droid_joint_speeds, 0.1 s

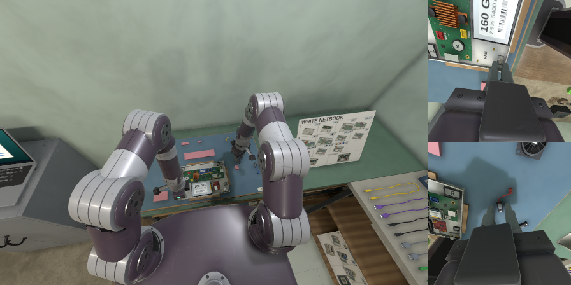R joints 5 45 30 87 0 17 -35, 449 -223 54, 0 0 -100, 50 -87 0, 26. L joints -21 29 47 110 2 -6 -71, 291 100 56, 0 0 -100, -100 0 0, 11. Torso joints 825. Base. Camera 14 -13 851, 57 -9 -81, -16 -99 0

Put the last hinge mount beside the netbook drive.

[0.00, -0.01, 0.00, 0.01, 0.00, -0.01, -0.01, 0.73, 0.00, 0.01, 0.03, 0.00, -0.02, -0.04, 0.02, 1.00, 0.000, 0.000, 0.000, 0.00]
